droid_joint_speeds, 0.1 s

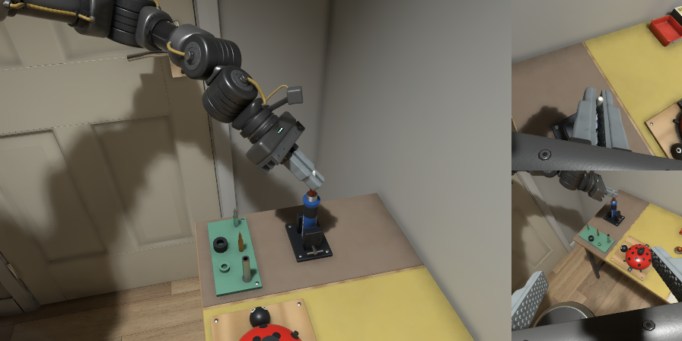R joints 105 32 -62 138 -65 2 -49, 396 -16 500, 24 73 -64, 96 -26 6, 110. L joints 36 61 -49 100 -29 -30 -99, 626 409 157, 76 -14 -63, -18 -98 0, 4. Torso joints 813. Camera 682 -83 586, -24 73 -64, 96 29 -3

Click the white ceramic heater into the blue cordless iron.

[-0.01, -0.01, -0.01, -0.04, 0.00, 0.00, -0.03, 0.00, -0.03, -0.05, -0.02, -0.10, 0.08, 0.04, -0.09, 1.00, -0.001]
